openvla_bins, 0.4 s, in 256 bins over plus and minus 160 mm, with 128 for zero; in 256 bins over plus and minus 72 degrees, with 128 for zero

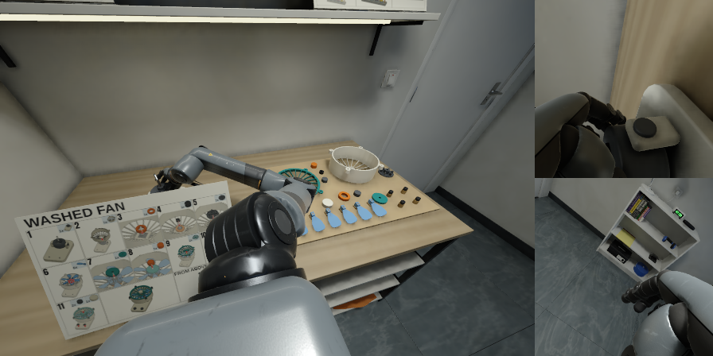R 439 381 -12, 0 77 63, 97 -15 19, 96, tips 17 -13 122, 29 106 123, 6 107 125, -18 107 121. L -398 54 694, -66 70 28, 32 60 -73, 96, tips 17 13 122, 29 -106 123, 6 -107 125, -18 -107 121. Base. Head 76 40. Camera 553, 0 -77 -64

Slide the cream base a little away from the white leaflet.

128 128 128 128 128 128 255 128 128 128 128 128 128 128 128 128 128 128 128 128 128 128 128 128 128 241 128 123 129 127 134 129 128 134 128 128 134 128 128 128 128 128 128
